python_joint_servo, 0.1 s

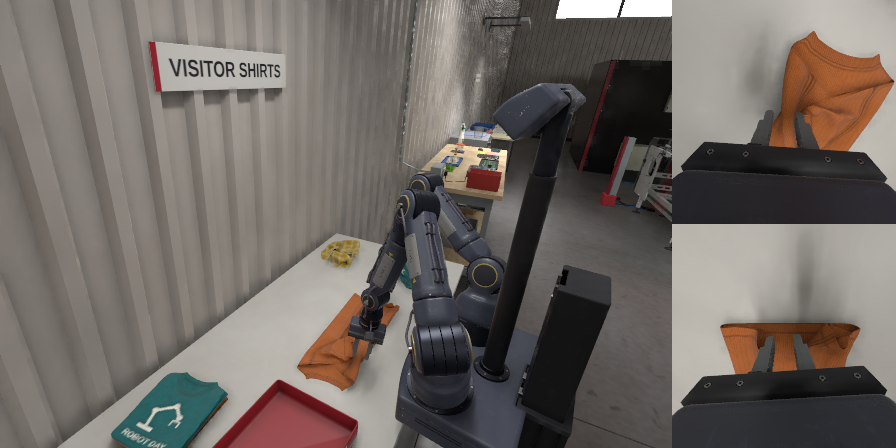R joints 0 50 -21 106 5 12 59, 468 -280 32, 16 3 -99, -96 -21 -16, 26. L joints -57 63 -31 123 32 10 119, 341 44 53, 11 6 -99, 91 39 13, 30. Torso joints 591. Base. Camera -94 853 889, 52 -76 -39, -81 -58 4
right.servo_j([0.006, 0.877, -0.374, 1.856, 0.084, 0.210, 1.034])
right.gripper.move(0.026)
left.servo_j([-0.988, 1.092, -0.547, 2.143, 0.561, 0.171, 2.068])
left.gripper.move(0.030)
torso.move(0.591)
base.move(0.000, 0.000, 0.000)

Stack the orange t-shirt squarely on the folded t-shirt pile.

right.servo_j([-0.020, 0.872, -0.398, 1.830, 0.059, 0.281, 1.021])
left.servo_j([-0.988, 1.064, -0.549, 2.137, 0.531, 0.211, 2.036])
